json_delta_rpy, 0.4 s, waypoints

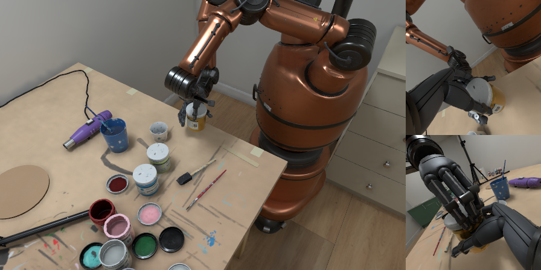R 485 115 89, -12 96 -25, 99 12 0, 81, tips 13 -10 103, 18 89 104, 3 90 105, -11 90 102. L 479 114 129, -1 0 -100, 45 89 0, 64, tips 12 1 106, 17 -75 106, 3 -77 105, -10 -74 102. Camera 599 828 784, -13 -67 -74, -98 19 0

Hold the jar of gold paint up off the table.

{"right": {"position": {"x": -0.3, "y": -0.3, "z": 0.3}, "grip": 0.95, "thumb": {"thumb_x": 0.0, "thumb_y": 5.0, "thumb_z": 1.0}, "index": {"index_x": 0.0, "index_y": -7.1, "index_z": 1.4}, "middle": {"middle_x": 0.0, "middle_y": -5.0, "middle_z": 0.0}, "ring": {"ring_x": 0.0, "ring_y": -6.0, "ring_z": 0.1}}, "left": {"position": {"x": -0.1, "y": -0.3, "z": 1.0}, "grip": 0.61, "thumb": {"thumb_x": -0.1, "thumb_y": -35.1, "thumb_z": -2.0}, "index": {"index_x": -0.7, "index_y": 21.3, "index_z": -2.0}, "middle": {"middle_x": 0.2, "middle_y": 12.5, "middle_z": -2.0}, "ring": {"ring_x": 0.2, "ring_y": 5.8, "ring_z": 0.0}}}
